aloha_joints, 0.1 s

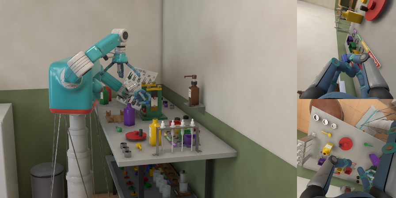R joints 85 92 -43 120 124 -112 -27, 309 -351 347, -1 0 -100, 9 100 -1, 27, tips 0 7 113, 99 0 106, 0 47 123, -97 0 107. L joints 43 30 -53 118 -156 37 -94, 436 -62 156, 48 -85 -24, -79 -30 -53, 12, tips 0 11 122, -15 0 95, 0 -15 125, -29 0 123. Torso joints 459. Base. Camera 512 -2303 646, -3 98 -21, 100 3 0
[0.744, 0.517, -0.930, 2.063, -2.714, 0.644, -1.636, 0.10, 0.000, 0.011, 0.122, -0.015, 0.000, 0.095, 0.000, -0.015, 0.125, -0.029, 0.000, 0.123, 1.486, 1.610, -0.746, 2.087, 2.159, -1.963, -0.477, 0.22, 0.000, 0.007, 0.113, 0.099, 0.000, 0.106, 0.000, 0.047, 0.123, -0.097, 0.000, 0.107, 0.459, 0.000, 0.000, 0.000]

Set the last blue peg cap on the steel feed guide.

[0.668, 0.441, -0.873, 1.968, -2.622, 0.488, -1.674, 0.00, 0.000, 0.006, 0.120, -0.015, 0.000, 0.095, 0.000, -0.009, 0.122, -0.028, 0.000, 0.123, 1.486, 1.608, -0.747, 2.088, 2.158, -1.963, -0.477, 0.22, 0.000, 0.006, 0.113, 0.099, 0.000, 0.106, 0.000, 0.048, 0.123, -0.098, 0.000, 0.106, 0.460, 0.000, 0.000, 0.000]
